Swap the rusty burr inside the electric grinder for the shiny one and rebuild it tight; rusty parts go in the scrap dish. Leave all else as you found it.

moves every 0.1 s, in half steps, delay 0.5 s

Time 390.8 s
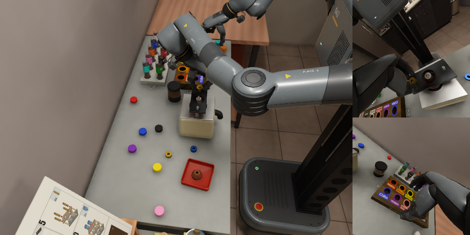C550 R535663487499600500402499519072t517502623i528591625m506591625r487540567e633588531 L517667424499600500400499494021t516473624i525435624m506435625r486457556e539608354

L500498503501396502500m500499500r500502506
L498500501501402502500i500498501r500501506e523478439
L501500502503410500500t501500500r500501505e517470456
L501498502503414500500r500500504
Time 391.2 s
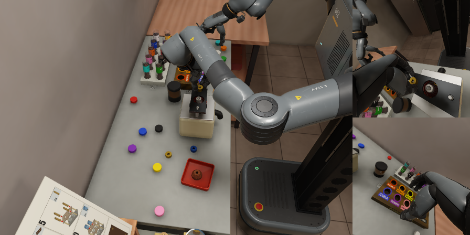C550 R535663487499600500402499519072t517502623i528591625m506591625r487540567e633588531 L517666424499600499431499427022t516473624i525435624m506434624r486458556e541610336

L501498502501412502500
L500500500501408502500
L500500500501400502500r500500501
R499500498 L497498500501392502500
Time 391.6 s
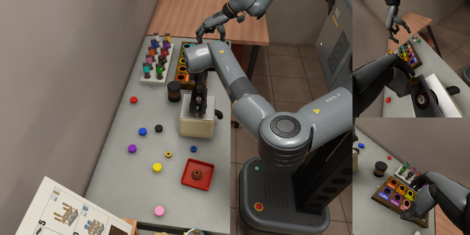C550 R535663487499600500402499519072t517502623i528591625m506591625r487540567e633588531 L517666424500600498500498400024t516474624i525433625m506433625r487460563e546608320

L497500500500390503500
R500500500 L497502500500392503500
L499502498498404501500e483534582
L500504497497422502500t500499500i500504500m500502500
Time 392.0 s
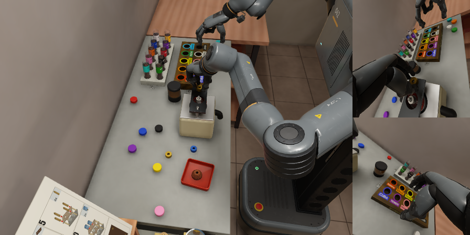C550 R535663487499600500402499519072t517502623i528591625m506591625r487540567e633588531 L517666424501600499562499421025t517474624i525433625m506433625r487460566e549610316

L500506497497448502500i499506500m500505500
L500510500497472500500i499507500
L500508500499488498500i499507500m500505500
Li500502499m500505500
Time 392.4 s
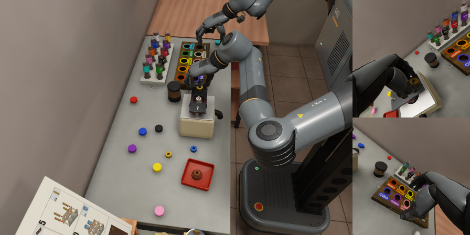C550 R535663487499600500402499519072t517502623i528591625m506591625r487540567e633588531 L517666424501600501599499490025t517474624i525433625m506433625r487460567e547621327

Lm500505500
Lm500505500
L502502499498502501500t501492499i499507499m500502499
L500502500498520501500t501486497i499510498m500504497r500500497
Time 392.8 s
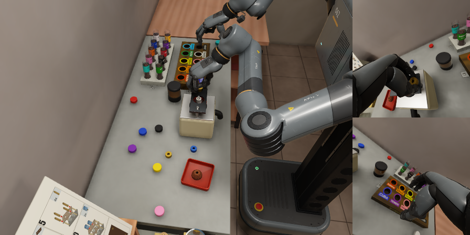C550 R535663487499600500402499519072t517502623i528591625m506591625r487540567e633588531 L517667424501600501597499523021t517475624i525438625m506437625r487460567e545625338

R501500502 L501502502500542500500t502480495i499513497m500507496
L501502502502570499500t502480494i499512496m500507496r500500497e505468438
L501502502500594497500t502486496i499510497m500505498r500500497
L504502502499602498500t502485496r500500497
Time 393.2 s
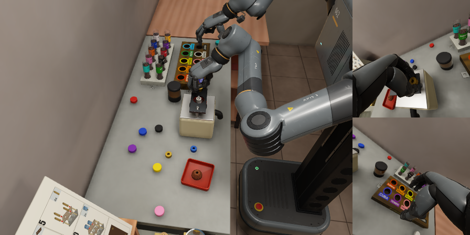C550 R535663487499600500402499519072t517502623i528591625m506591625r487540567e633588531 L517668423501600500597499524019t517475624i525438625m506441625r487460567e545626338

L504502502500606500500t502483495i499512496m500506497r500500497
L506502501500606497500t502481495i499513496m500507497r500500497e512448450
L506502501500606497500
L504504499500596497500i499514495r500499497e492432493
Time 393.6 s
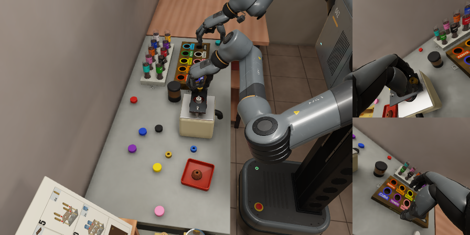C550 R535663487499600500402499519072t517502623i528591625m506591625r487540567e633588531 L517668424500600500599500485016t516473624i525439626m506441624r487460564e546622331

L504504499500586497500
L503504498500582497500
R499500498 L505504496499582498500t504482495r500499499
L505502496499584498500
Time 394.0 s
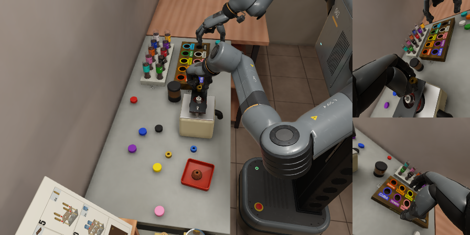C550 R535663487499600500402499519072t517502623i528591625m506591625r487540567e633588531 L517667424500600499559499419016t516472623i525438626m506441624r487460560e549613317

L505502496500592497500
L505502496500602497500
L504502495499606498500
L502500496497606500500e477508601
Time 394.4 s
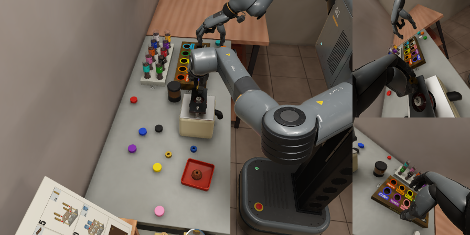C550 R535663488499600500402499519072t517502623i528591625m506591625r487540567e633588531 L517667424500600499499499400016t516473624i525439625m506441624r487459557e546601318

L502500496497606500500e483492602
L501500494497604500500t502484495i499511496m500506497
L499500496499586498500t501493499i500505499m500502499e497490581
L499498496499564498500t500501500i500499500m500499500
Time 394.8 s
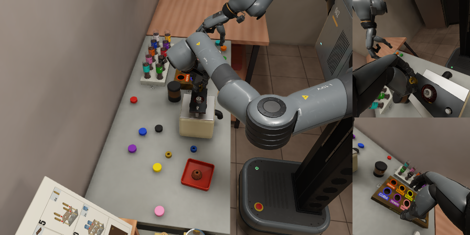C550 R535663487499600500402499519072t517502623i528591625m506591625r487540567e633588531 L517668424499600500435500424016t516473624i525439625m506441624r487458557e542606330

L499496496498536501500i500499500
L499496498t500501500i500498500m500498500
L499496498500486500500t500501500i500498500m500498500
L499496498500460500500t500504500i500496500m500496500
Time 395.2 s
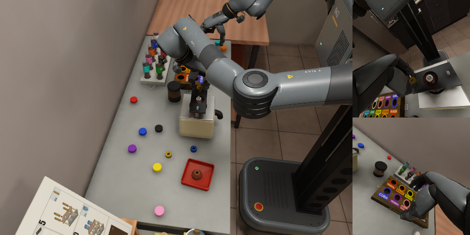C550 R535664488499600500402499519072t517502623i528591625m506591625r487540567e633588531 L518668424500600500400500492016t516473624i525439625m506441624r487458557e539606351

R502500499 L501496502501434502500
L501496502501412502500t500502500m500497499e501498420
L503496500500400500500t501498500i500497500m500497500r500501504
L503496500500396500500t501496500i500498499r500502506e514486401
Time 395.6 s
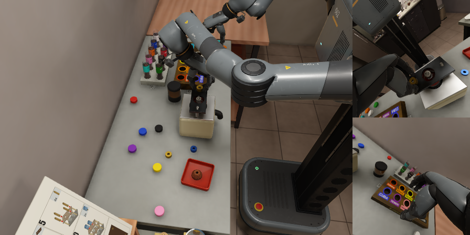C550 R535663487499600500402499519072t517502623i528591625m506591625r487540567e633588531 L518667424500600500401500513021t516475624i525437626m506438625r487458557e539605358

R501500502 L501496502503394500500i500499499r500502507
L501498502503396500500r500501506
L501500502501402502500e523464429
L501500502501412502500
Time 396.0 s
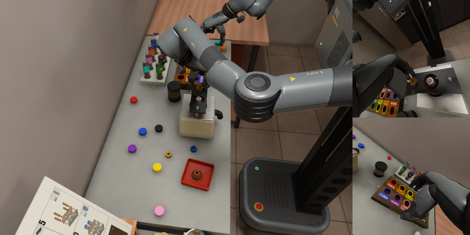C550 R535663487499600500402499519072t517502623i528591625m506591625r487540567e633588531 L517666424499600499408499460028t516478624i525433626m506434624r487458557e539605347

R500500500 L501498502503416500500r500500501
L501500502503420500500e516496465
L501498502502422503500
L501500502502420503500
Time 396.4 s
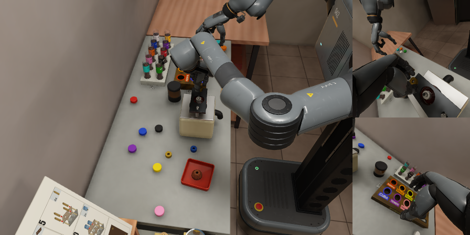C550 R535663487499600500402499519072t517502623i528591625m506591625r487540567e633588531 L517666424500600498462498408026t517474624i525432625m506433625r487460565e542602328

L500500500501414502500
R500500500 L500500500501406502500
L498498501501400502500
L498500501501398502500
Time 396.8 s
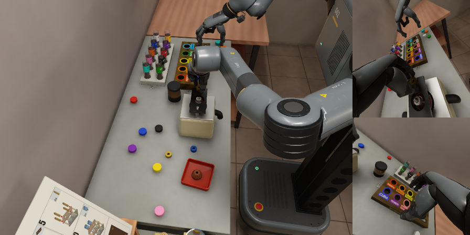C550 R535663487499600500402499519072t517502623i528591625m506591625r487540567e633588531 L517666424501600498522498402025t517474624i525432625m506433625r487460566e546596318

L498502501500396503500e477538574
L500502500498406501500
L501502502498428501500
L502506499498448501500t500494500i500505500m500505500
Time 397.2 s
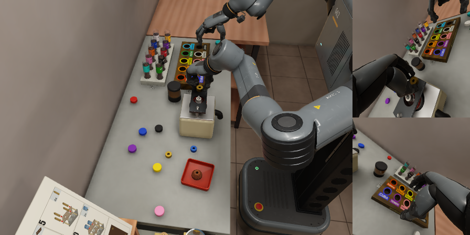C550 R535663487499600500402499519072t517502623i528591625m506591625r487540567e633588531 L517666424501600499577499437025t517474624i525432625m506433625r487460566e547605318

L500508497498468501500e496512531
L500510497499484498500t500499500i500505500m500505500e498504517
L499506498i500505500m500506500e499502506
Li500501500m500505500e500500503
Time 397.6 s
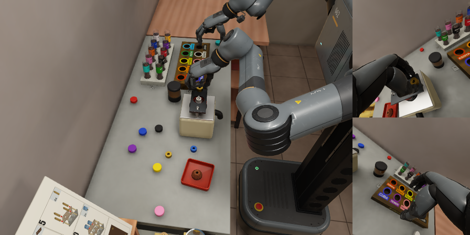C550 R535663487499600500402499519072t517502623i528591625m506591625r487540567e633588531 L517666424501600501600499503025t517474624i525432625m506433625r487460566e543613331

R499500498 Lm500506500
Lt501490498i500503499m500502499
L503502500500510500500t502483496i499507498m500504497r500500498
L501502502500530500500t502477494i499510497m500507496r500500497
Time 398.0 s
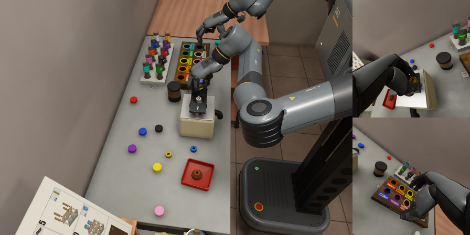C550 R535663487499600500402499519072t517502623i528591625m506591625r487540567e633588531 L517668424501600501597499524020t516473624i525436625m506438625r487460566e542616338

R500500500 L500502503500556500500t501485496i499508498m500506497
R500500500 L500502503500582500500t501484496m500507497r500500497e511466433
L500502503500598500500t502483495i499509497m500508496r500500497
L502502503500604497500t502481494i499510497
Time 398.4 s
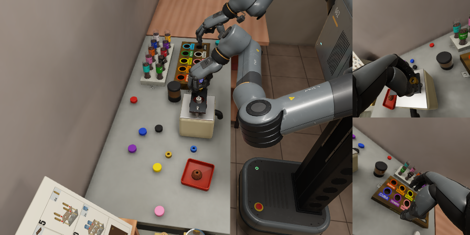C550 R535663487499600500402499519072t517502623i528591625m506591625r487540567e633588531 L517668424501600500597499523018t517473624i525437625m506440625r487460566e542616338

L502502503500606497500r500500497
L504504502500606497500e511448466
L504504502502598499500r500499497e498428491
L504504502502586499500
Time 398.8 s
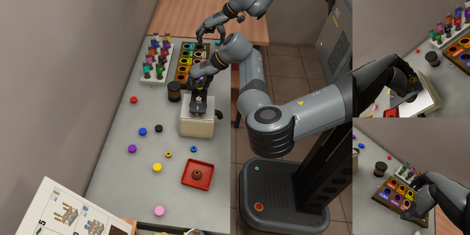C550 R535663487499600500402499519072t517502623i528591625m506591625r487540567e633588531 L517668424500600500597500476016t516471624i525437625m506440625r487460563e544612329

L503502500500576497500
L503502500499574498500m500509496r500499499
L504502502499574498500e485528527
L504502499499576498500e488562527
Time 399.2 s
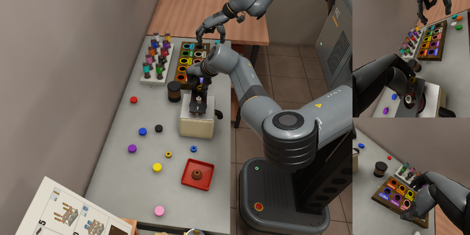C550 R535663487499600500402499519072t517502623i528591625m506591625r487540567e633588531 L517668424500600499551499414016t516471624i525437625m506439624r487460559e547603317

L504502499500584497500t503481494m500508497r500499499
L504502499499598498500
L504500499499604498500
L504500499499606498500
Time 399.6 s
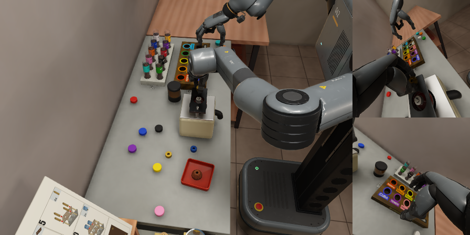C550 R535663487499600500402499519072t517502623i528591625m506591625r487540567e633588531 L517668424499600499496499400016t516471624i525438625m506440624r487459557e545592321

L503500498499606498500e486506599
L503500498497606500500t502482495i499509497m500507497e490486604
L502500496497590500500t501492498i500504499m500503499
L502498496497570500500t500501500i500499500m500499500
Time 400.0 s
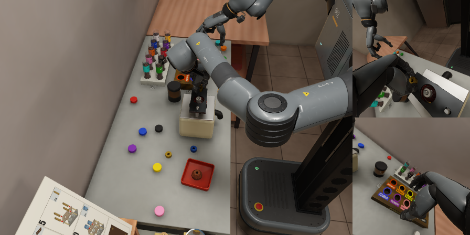C550 R535663487499600500402499519072t517502623i528591625m506591625r487540567e633588531 L517668424499600500436499423016t516471624i525438625m506440624r486457556e542603330

L500496497497542502500
L500496497t500501500i500498500m500498500
L500494497498488501500t500501500i500497500m500497500
L500494497498464501500t500503500i500496500m500496500e498492468
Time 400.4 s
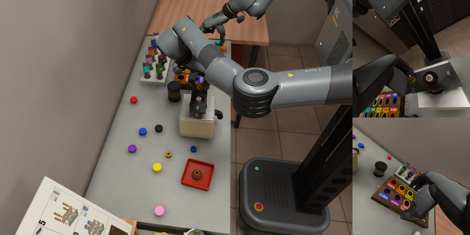C550 R535664487499600500402499519072t517502623i528591625m506591625r487540567e633588531 L517668424500600501401500489016t516472624i525438625m506440624r486457556e539605350

L500496500498436501500
L500496500500412500500e501498423
L500496500501400502500t500499500i500499500m500497500r500501503
L502496499501396502500t500498500r500501505e512488402
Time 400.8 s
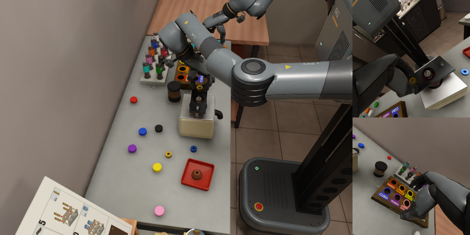C550 R535663487499600500402499519072t517502623i528591625m506591625r487540567e633588531 L518668424500600500401500513021t517475624i525436625m506438624r486457556e539605359

L503498500503398500500t500497500r500501505
L501500502503396500500r500501506e522468414
L500500500501402502500r500501505
L497500500501412502500r500501504
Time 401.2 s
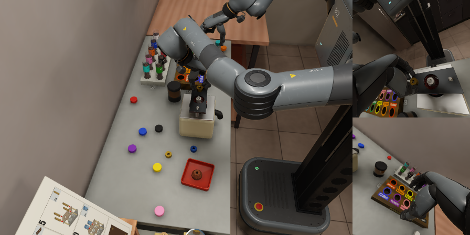C550 R535663487499600500402499519072t517502623i528591625m506591625r487540567e633588531 L518667424499600499408499461026t517477624i525433625m506435625r486457556e539604348

L498500501501418502500
L500500500501424502500r500500501
L501500502501428502500r500500501e512508476
L501500502501426502500
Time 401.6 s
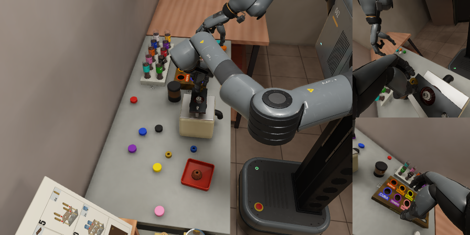C550 R535663487499600500402499519072t517502623i528591625m506591625r487540567e633588531 L518666424500600499460499408025t517474624i525432625m506433625r487459563e542599328

L500500500501418502500
L497498500501410502500
L498498501501402502500
L498500501501398502500
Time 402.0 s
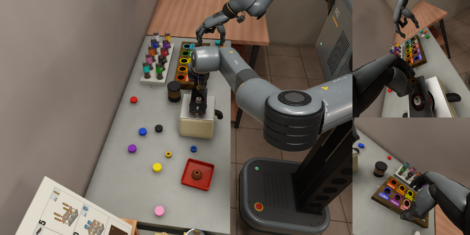C550 R535663487499600500402499519072t517502623i528591625m506591625r487540567e633588531 L517666424500600499518498402025t517474624i525432625m506433625r487460566e546592320

L498502501500396503500e476534564
L498502501500398503500
L498502501500418503500
L499504498498440501500t500496500i500504500m500503500
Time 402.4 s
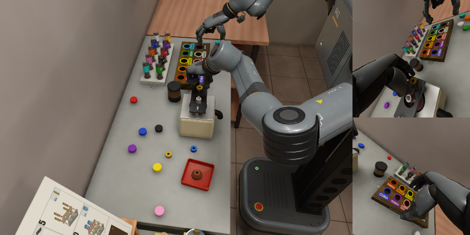C550 R535663487499600500402499519072t517502623i528591625m506591625r487540567e633588531 L517666424501600499573498431025t517474624i525432625m506432625r487460567e547600318

L500508497497462500500i499506500m500505500
L500510497497480500500t500498500m500505500e496502524
R499500498 L499508498498490501500i499506500m500505500e497498510
L499504498i500501499m500505500
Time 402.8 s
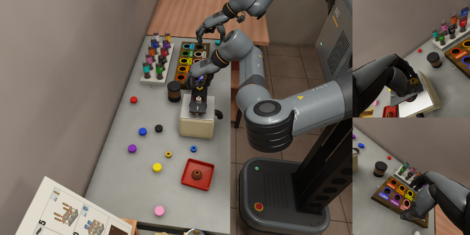C550 R535663487499600500402499519072t517502623i528591625m506591625r487540567e633588531 L517666424501600501600499498025t517474624i525432625m506432625r487460567e542609330

Lm500505500
Lt501492498i500504499m500501499
L502502499499504498500t502485497i499508499m500503498r500500497
L500502500499522498500t502483495i499509498m500504497
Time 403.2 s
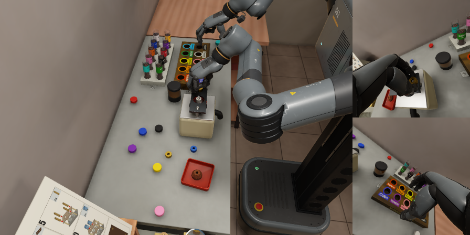C550 R535663487499600500402499519072t517502623i528591625m506591625r487540567e633588531 L517668424500600500597500523020t516473624i525437625m506437625r487460567e541613338

L500502500502546499500i499510497m500506497r500500497
L500502500502574499500t502482495i499510497r500500497
L501502502500594497500t502481494i499511496m500507497r500500497e518466425
R500500500 L502502503499604498500t502480494r500500497
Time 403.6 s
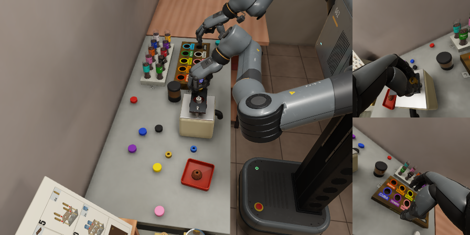C550 R535663487499600500402499519072t517502623i528591625m506591625r487540567e633588531 L517668424500600500597500524018t516473624i525438625m506439625r487460567e541613339

R501500502 L504502502500606500500r500500497
L504502502502606499500e515452458
Re503502500 L504504499500602497500r500499497e505432484
L504502499500590497500
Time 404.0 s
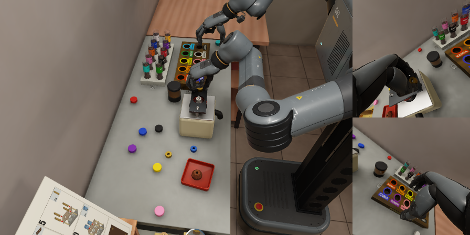C550 R535663487499600500402499519072t517502623i528591625m506591625r487540567e633588531 L517668424501600500598499483016t516472624i525438625m506440624r487460563e543610331

L502502499500576497500
L502502499500568497500m500508497r500499499
L502502499499570498500e488502524
R499500498 L502502499500572500500e488548520
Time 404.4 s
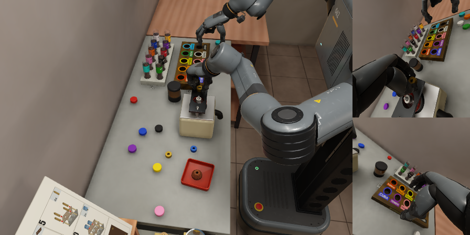C550 R535663487499600500402499519072t517502623i528591625m506591625r487540567e633588531 L517668424500600499558499418016t515471623i525439625m506439624r487460559e546601318

L503500500500576497500
L504500499499586498500
L504500499500598500500
L502500499500606500500
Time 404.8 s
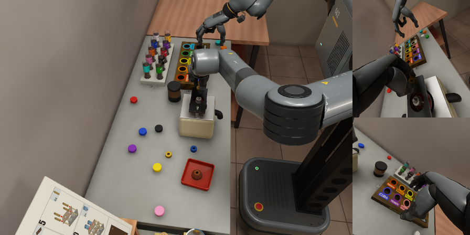C550 R535663487499600500402499519072t517502623i528591625m506591625r487540567e633588531 L517668424500600499505499400016t515471623i525438625m506439624r487458557e545590321

L502500499499606498500e482516598
L502498499497606500500
L502498499498602501500t503485496i499508498m500506498r500499500e494492596
L502498499498584501500t501495499i500503499m500502499r500499500
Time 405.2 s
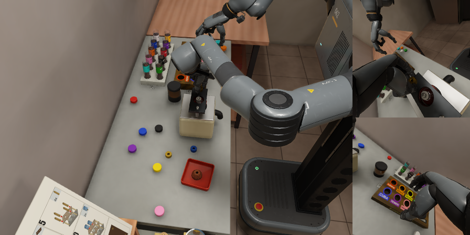C550 R535663487499600500402499519072t517502623i528591625m506591625r487540567e633588531 L517668424499600499447499415016t515471623i525439625m506439624r487458557e542599328

L500496497498560501500t499500500i500499500m500499500r500501500
L500494497498532501500t499501500i500498500m500498500r500501500
L499494498498508501500t499500500i500498500m500497500
L499494498500480503500t500500499i500497500m500497500e498490484
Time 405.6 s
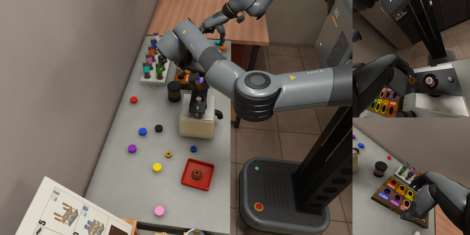C550 R535663487499600500402499519072t517502623i528591625m506591625r487540567e633588531 L518668424500600500403500477016t515472624i525439625m506440624r487458557e539604347

L500496500500456503500t500502499i500497500m500497500
L500496500500428503500i500497500
L500498500501408502500t500501500i500497500m500497500r500500502e502494415
L500496500501398502500t501498500r500501505
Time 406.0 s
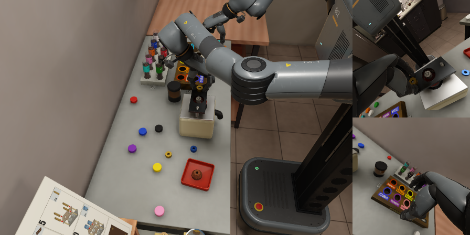C550 R535663487499600500402499519072t517502623i528591625m506591625r487540567e633588531 L518668424501600500401501514021t515475624i525437625m506438624r487458557e539603359

L502496499500396500500r500501505e515480402
L500496500500396500500r500501506
L500498503501398502500t501499500r500501505e523464422
R501500502 L500502503501410502500
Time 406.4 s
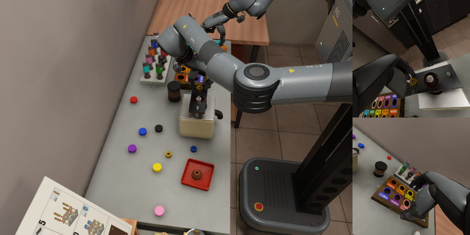C550 R535663487499600500402499519072t517502623i528591625m506591625r487540567e633588531 L518667424499600499404499474026t515477623i525434625m506435624r487458557e538602351

L498500501502420503500r500500502e519440460
L500500500502426503500r500500501
L500498500501430502500
L501500502503436500500e510510474
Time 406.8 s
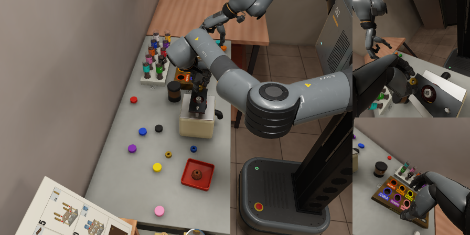C550 R535663487499600500402499519072t517502623i528591625m506591625r487540567e633588531 L518666424500600498449498414025t516475623i525432625m506433624r487460563e541598332

L501500502503434500500
L499500498501424502500
R499502498 L497498500501414502500
L498498501501406502500
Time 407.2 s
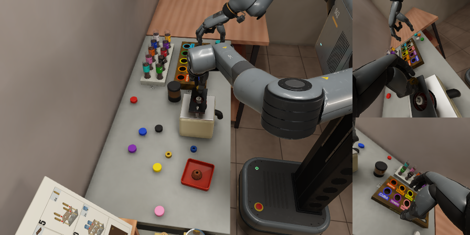C550 R535663487499600500402499519072t517502623i528591625m506591625r487540567e633588531 L517666424500600499506499400025t517474623i525432625m506433624r487460566e545587323

L498498501501400502500
R501500502 L497500502500398503500e475534562
L498502501500398503500
L498502501498410501500
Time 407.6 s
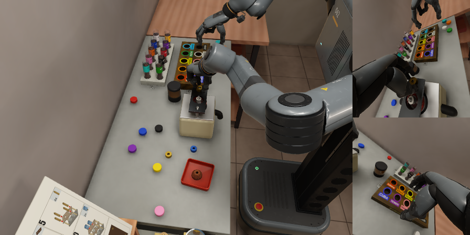C550 R535663487499600500402499519072t517502623i528591625m506591625r487540567e633588531 L517666424501600499556499417025t517474623i525432625m506433624r487460566e546592319

L500504500498432501500i500502500e487522561
L500506497498456501500t500496500i499506500m500504500
L500510497497476500500
L500508497497488500500t500499500i499506499m500504500
